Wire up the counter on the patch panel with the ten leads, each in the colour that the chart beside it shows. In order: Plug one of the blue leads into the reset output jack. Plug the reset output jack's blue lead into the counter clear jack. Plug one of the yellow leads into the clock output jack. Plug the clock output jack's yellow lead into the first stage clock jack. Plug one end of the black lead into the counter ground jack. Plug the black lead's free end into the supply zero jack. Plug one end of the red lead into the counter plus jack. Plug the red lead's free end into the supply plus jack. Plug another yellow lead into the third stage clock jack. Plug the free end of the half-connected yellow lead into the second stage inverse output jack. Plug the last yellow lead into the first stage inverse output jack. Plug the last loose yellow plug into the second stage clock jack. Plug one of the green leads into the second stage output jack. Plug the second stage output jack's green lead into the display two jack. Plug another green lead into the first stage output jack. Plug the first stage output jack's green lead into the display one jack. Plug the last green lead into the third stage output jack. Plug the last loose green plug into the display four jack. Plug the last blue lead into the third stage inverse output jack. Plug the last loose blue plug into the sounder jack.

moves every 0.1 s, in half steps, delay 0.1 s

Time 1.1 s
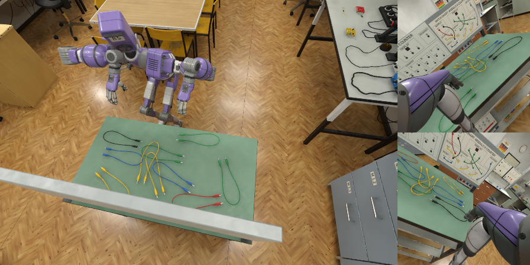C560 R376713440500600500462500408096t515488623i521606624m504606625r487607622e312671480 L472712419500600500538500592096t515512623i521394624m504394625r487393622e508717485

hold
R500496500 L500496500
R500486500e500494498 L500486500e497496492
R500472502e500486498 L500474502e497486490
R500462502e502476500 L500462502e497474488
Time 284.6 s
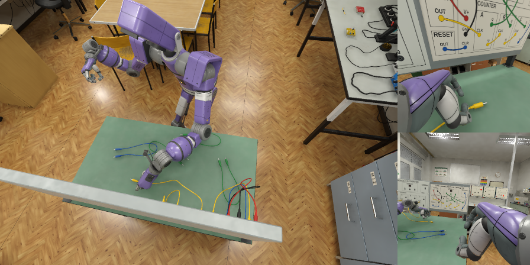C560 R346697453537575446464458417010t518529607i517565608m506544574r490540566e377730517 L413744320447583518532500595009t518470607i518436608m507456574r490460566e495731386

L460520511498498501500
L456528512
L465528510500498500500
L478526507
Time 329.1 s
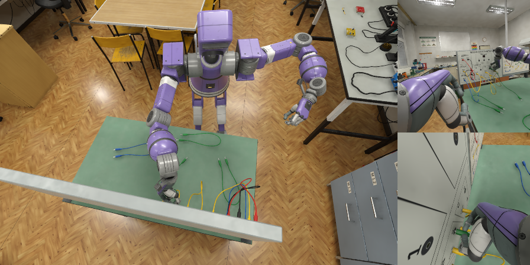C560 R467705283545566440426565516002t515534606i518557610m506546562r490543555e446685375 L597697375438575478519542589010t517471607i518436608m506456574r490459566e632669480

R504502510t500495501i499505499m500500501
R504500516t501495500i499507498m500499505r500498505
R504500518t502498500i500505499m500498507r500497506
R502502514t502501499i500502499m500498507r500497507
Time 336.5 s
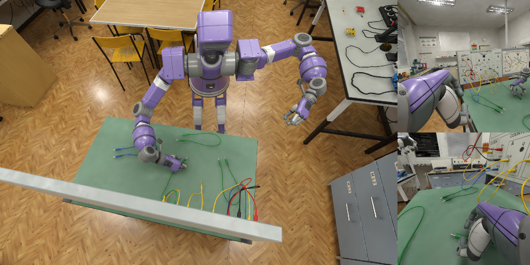C560 R468751349537583542575500433010t518529607i517565608m507543575r490540566e412719414 L597697375438575478519542589010t517471607i518436608m506456574r490459566e632669480

R500518500t500502500i500497500
R500514500t500505500i501495500
R500512500
Ri501495500
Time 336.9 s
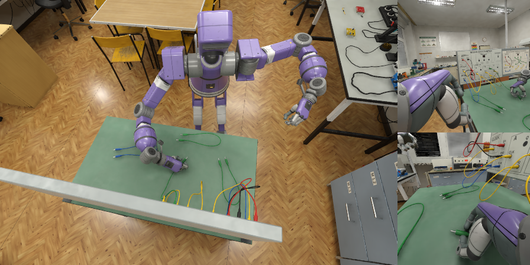C560 R468755349537583542575500434005t518532607i518562608m507543575r490540566e413720415 L597697375438575478519542589010t517471607i518436608m506456574r490459566e632669480

Ri500495500
R500502500t500501500i500495500
R500504500t500502500i500497500
R500506500t500504497i501495497m500500499r500500499
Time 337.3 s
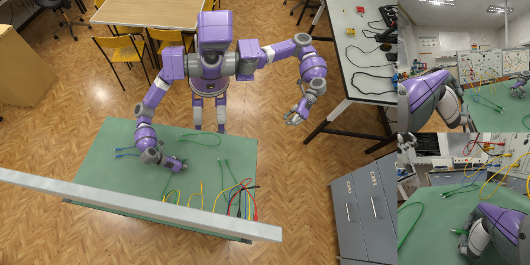C560 R468756349537583542575500434001t518534607i518557608m507543575r490540566e413721415 L597697375438575478519542589010t517471607i518436608m506456574r490459566e632669480

Rt501509494i502490494m500500497r500500497
R500498500t502514491i503485491
R500490502t502515492m500500497r500500497
R500488500m500500497r500500497
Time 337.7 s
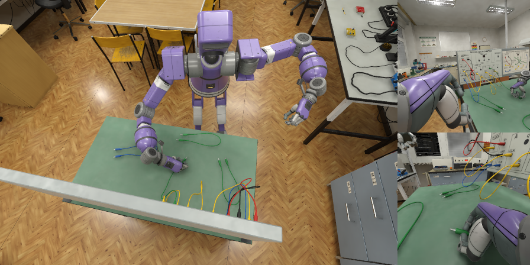C560 R469756349537583542575500434000t518535605i519556608m507543572r490540563e413720415 L597697375438575478519542589010t517471607i518436608m506456574r490459566e632670480

Rt501511495i502489494m500500497
Rt500506497i501493496m500500497r500500497
Rm500500497r500501497
R500496500t500508496i501492495m500500497
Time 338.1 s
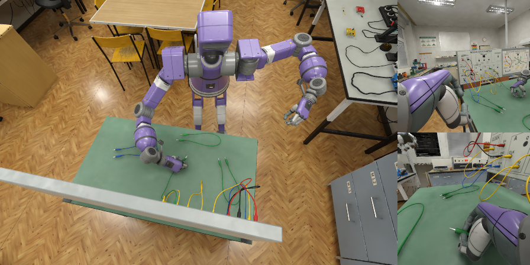C560 R469754349537583542575500434000t518535606i519556608m507543569r490540561e413720414 L597697375438575478519542589010t517471607i518436608m506456574r490459566e632669480

R500474500t501511495i502490494m500500497r500501498
R500448500i502489493m500500497r500501498
R500416500t501512494
R500392500i501488493m500501498r500501498
